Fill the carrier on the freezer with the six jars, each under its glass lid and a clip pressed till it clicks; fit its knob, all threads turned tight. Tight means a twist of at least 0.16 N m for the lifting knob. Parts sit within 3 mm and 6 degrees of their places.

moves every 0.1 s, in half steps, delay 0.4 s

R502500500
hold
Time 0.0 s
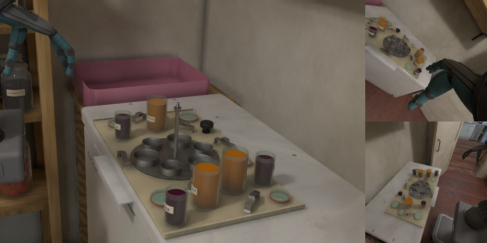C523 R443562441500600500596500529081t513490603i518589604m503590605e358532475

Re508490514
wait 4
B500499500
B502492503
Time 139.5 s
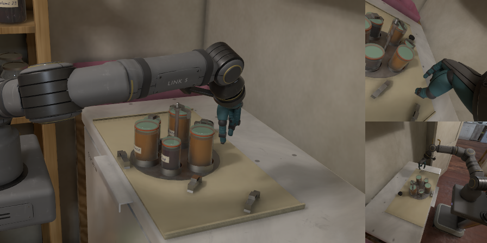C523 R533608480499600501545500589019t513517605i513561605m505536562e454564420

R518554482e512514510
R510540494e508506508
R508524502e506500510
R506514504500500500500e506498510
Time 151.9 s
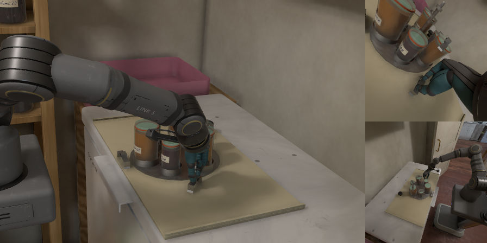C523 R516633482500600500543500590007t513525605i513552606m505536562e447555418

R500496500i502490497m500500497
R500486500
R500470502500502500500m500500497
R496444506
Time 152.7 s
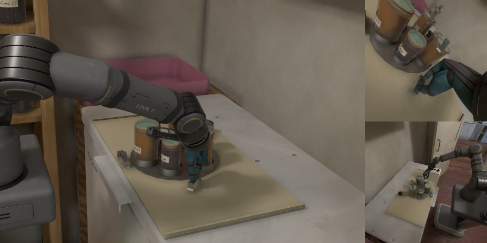C523 R516631482500600500543500590006t513526605i514551605m505536557e446554418

R450404552500504502500m500501498
R444436558
R444468558500502500500
R454502548500502500500
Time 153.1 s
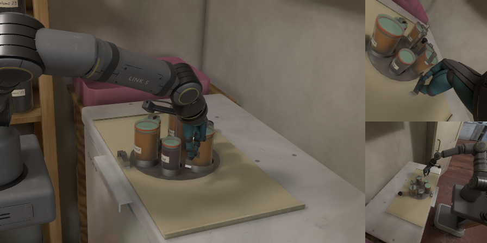C523 R513616485501600500545500589006t513526605i514551605m505536555e440546421

R470526534
R486534518
R498530510
R504520506
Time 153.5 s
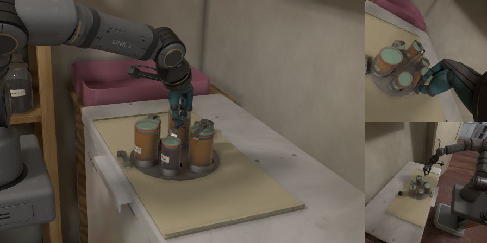C523 R505603494500600500547500589006t513526605i514551605m505537553e433538425

R506514502t502511497
hold
hold
R502500500
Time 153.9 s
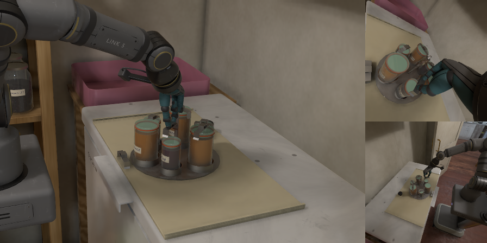C523 R501607498500600500547500588006t513526605i514551605m505537553e433536427

hold
hold
hold
R502508500
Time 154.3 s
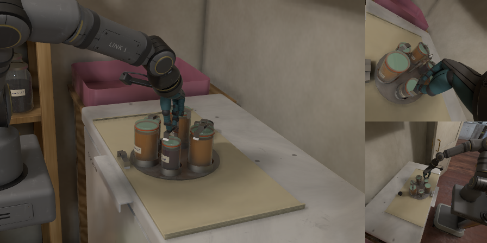C523 R501609498500600500547500588006t513526605i514551605m505537553e434537427

R502518502
R502526502
R502530502
R502526500
R502524500
R502520500
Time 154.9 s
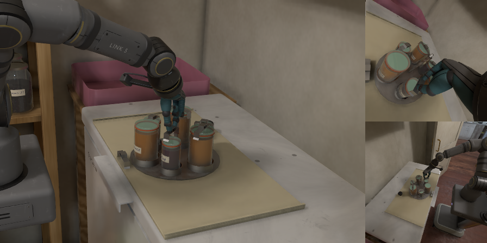C523 R501610498500600500547500588006t513526605i514551605m505537553e435537427

R502520500
R500522500
R500526500
R500528500
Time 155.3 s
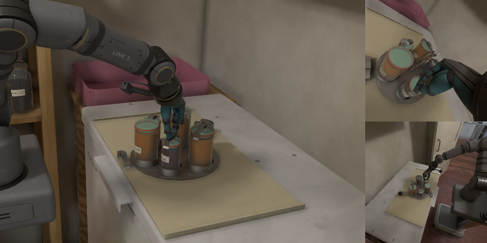C523 R502615499500600500547500588006t513526605i514551605m505537553e437538428

R500530502
hold
R500528500
R500522500
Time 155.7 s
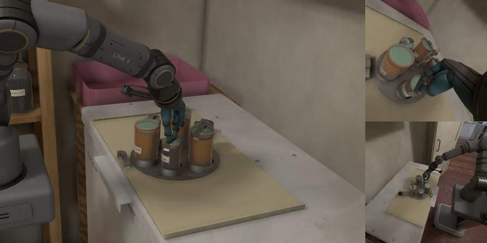C523 R502616498501600500547499588006t513525604i514551605m505537553e437538428

R500514500
R500508500
R500504500
hold
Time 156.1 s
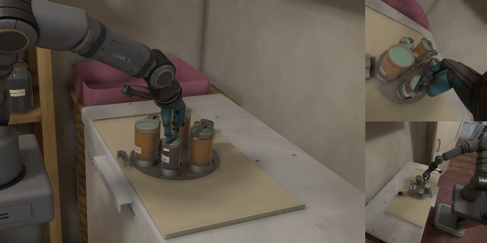C523 R502616499500600500547500588007t513525604i514550605m505537553e438538428

hold
hold
R500502500t501508498i501492498
Rt500503499i500497499
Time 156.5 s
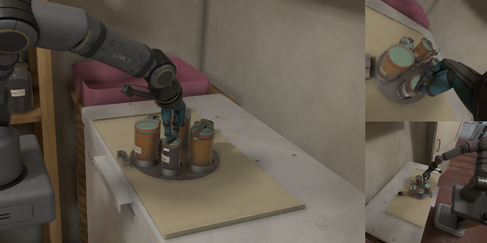C523 R502616498500600500547500588007t513525604i514551605m505537553e437538428

R500500502t500499500i500501500
Rt500499500
R500498500t500498500i500502500
R500496500t500498500i500503500
R500484500500498500500t500494500i500507500m500500501
R498470502500492500500t500494500i499508500m500499505
R490450504498480498500t500496500m500500505
R476440508498468496500m500500505
R456448514498460496500m500500505
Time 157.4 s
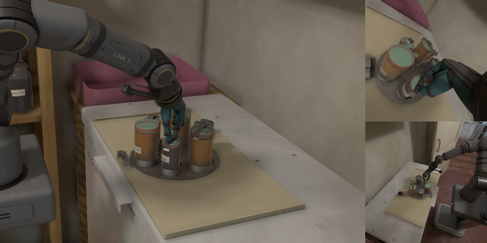C523 R502616499500600500547500588010t513522605i513553605m505537553e437538428

R438464520498456494500
R426482524498454494500
R418494525498452494500m500500502
R416500525500452496500
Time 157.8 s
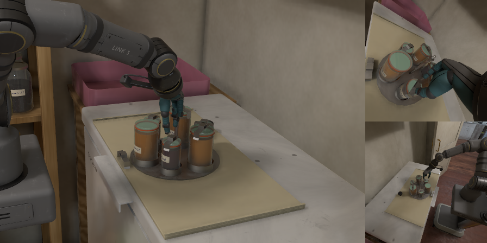C523 R500609499501600499539500592019t513518605i513561605m505537558e435538426

R418506523500454496500
R426520522500454496500
R436538516502454494500
R452558510502454494500
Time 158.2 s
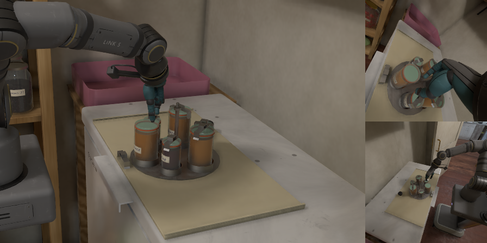C523 R489604503505600499514500599019t513517605i513561605m505537561e433541421

R466572504502456496500
R480576500502462496500
R490572500500470498500
R498556502500482498500
